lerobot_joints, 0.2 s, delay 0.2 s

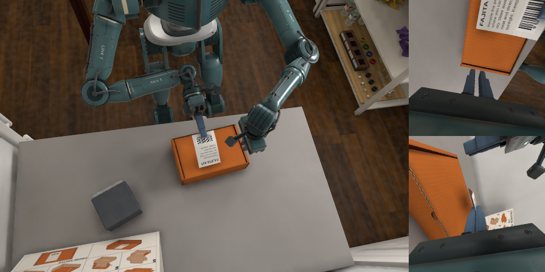R joints 53 29 -91 123 -22 -92 0, 471 -56 141, 96 2 -28, 28 -1 96, 0. L joints 75 15 -70 72 70 -100 -37, 543 71 138, 1 1 -100, -100 -1 -1, 10. Torso joints 417. Base. Camera 814 -226 1035, -35 18 -92, 27 96 8
{"right_j1.pos": 52.6, "right_j2.pos": 29.1, "right_j3.pos": -90.7, "right_j4.pos": 122.8, "right_j5.pos": -21.7, "right_j6.pos": -92.3, "right_j7.pos": -0.3, "right_grip.pos": 0, "left_j1.pos": 75.0, "left_j2.pos": 15.2, "left_j3.pos": -69.8, "left_j4.pos": 71.7, "left_j5.pos": 70.5, "left_j6.pos": -100.2, "left_j7.pos": -37.5, "left_grip.pos": 9, "t1.pos": 416.9, "forward.pos": 0.0, "left.pos": 0.0, "turn_left.pos": 0.0}

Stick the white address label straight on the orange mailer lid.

{"right_j1.pos": 49.6, "right_j2.pos": 29.4, "right_j3.pos": -92.9, "right_j4.pos": 119.9, "right_j5.pos": -25.9, "right_j6.pos": -90.0, "right_j7.pos": 2.6, "right_grip.pos": 0, "left_j1.pos": 75.0, "left_j2.pos": 15.3, "left_j3.pos": -69.8, "left_j4.pos": 71.7, "left_j5.pos": 70.5, "left_j6.pos": -100.2, "left_j7.pos": -37.4, "left_grip.pos": 9, "t1.pos": 416.9, "forward.pos": 0.0, "left.pos": -0.1, "turn_left.pos": 0.0}
